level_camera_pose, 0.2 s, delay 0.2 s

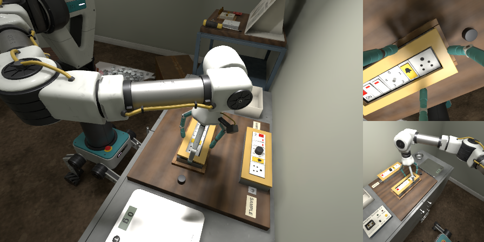R 75 481 390, -9 99 6, -98 -8 -20, 97, tips 0 -56 199, 45 26 199, -49 28 200. Camera 560, 4 69 73, 100 -6 0
R519620347491599506402492480097t500500500i500500500m500500500

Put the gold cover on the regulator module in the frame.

R518621349492600505402493480083t500511500i490493499m515489499
